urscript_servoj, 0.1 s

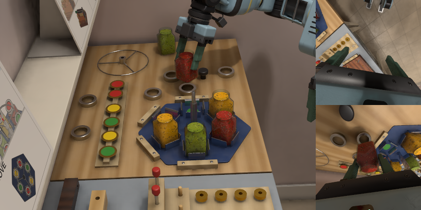R joints -39 54 88 121 88 -87 -5, 277 -599 110, 40 -1 -92, 0 100 -1, 56. L joints 143 7 -85 88 -66 98 -96, 431 -32 252, 0 0 -100, 0 100 0, 110. Torso joints 390. Base. Camera 1119 285 805, -52 -64 -57, -74 66 -6
servoj([-0.6758, 0.9414, 1.5296, 2.1064, 1.5413, -1.5231, -0.0951]) # right
rq_move(125) # right
servoj([2.4946, 0.1294, -1.4830, 1.5362, -1.1457, 1.7182, -1.6821]) # left
rq_move(0) # left
set_torso([0.390])
set_base([0.000, 0.000, 0.0000])

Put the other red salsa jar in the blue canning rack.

servoj([-0.6555, 1.0821, 1.4602, 2.0756, 1.5517, -1.4809, -0.0816]) # right
rq_move(149) # right
servoj([2.4941, 0.1305, -1.4828, 1.5373, -1.1455, 1.7177, -1.6820]) # left
set_base([0.000, 0.000, 0.0003])
